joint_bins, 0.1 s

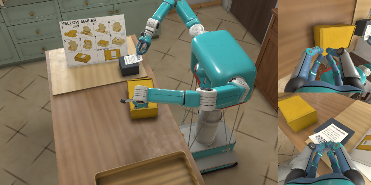R joints 68 104 -61 132 -81 25 -41, 455 -270 114, 59 57 -56, 21 -79 -58, 0, tips 0 -4 121, 6 0 122, 0 6 121, -6 0 122. L joints 118 53 -110 61 -26 81 -31, 563 191 169, -10 -49 -87, 63 -70 33, 13, tips 0 13 123, 13 0 123, 0 -13 123, -14 0 123. Torso joints 324. Base. Camera 792 1161 1329, -15 -66 -73, -97 24 -2

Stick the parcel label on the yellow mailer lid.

131 133 132 127 142 133 120 0 128 126 130 130 128 132 128 131 132 126 128 132 128 128 128 129 128 128 128 28 128 128 128 128 128 128 128 128 128 128 128 128 128 128 128 128
